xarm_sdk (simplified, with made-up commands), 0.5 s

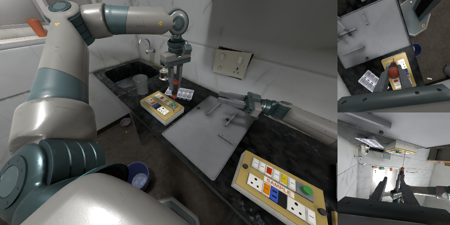R 656 77 1036, -17 98 0, -98 -17 0, 46. L 555 293 1074, 0 0 -100, -91 41 0, 29. Base. Camera 124 46 1388, 59 39 -71, 55 -84 0
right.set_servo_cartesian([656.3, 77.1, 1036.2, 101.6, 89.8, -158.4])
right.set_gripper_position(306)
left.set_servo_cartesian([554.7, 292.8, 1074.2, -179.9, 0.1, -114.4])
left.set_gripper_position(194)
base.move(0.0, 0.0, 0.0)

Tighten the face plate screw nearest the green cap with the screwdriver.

right.set_servo_cartesian([656.2, 77.0, 1036.3, 86.6, 89.9, -173.4])
right.set_gripper_position(308)
left.set_servo_cartesian([554.7, 293.0, 1071.5, -179.9, 0.0, -106.2])
left.set_gripper_position(128)
base.move(-0.1, 0.0, 0.0)
